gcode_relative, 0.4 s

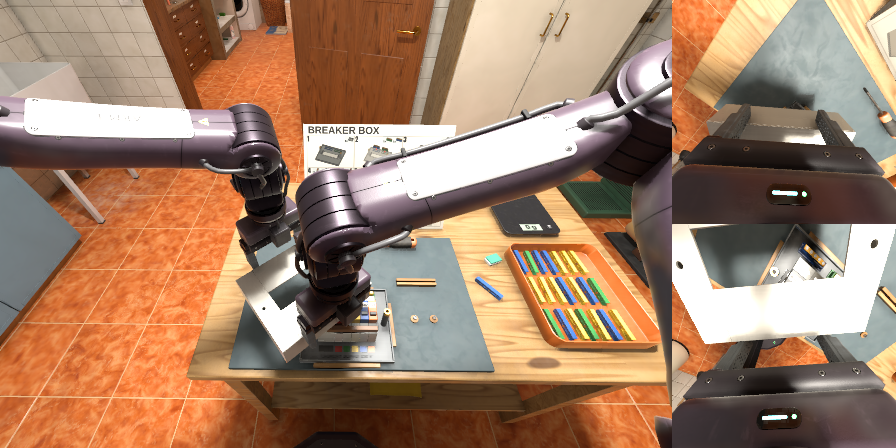R 342 6 167, -2 -1 -100, 64 -77 0, 95. L 487 129 169, 1 1 -100, 64 -77 0, 95. Base. Camera 136 2 650, 67 1 -74, 1 -100 0

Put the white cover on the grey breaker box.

T1 G91 G1 X-17.7 Y-14.4 Z0.2 A-0.1 B0.1 C-15.5 S95.0
T2 G91 G1 X7.6 Y-54.3 Z0.2 A-0.3 B-0.1 C-15.5 S94.8
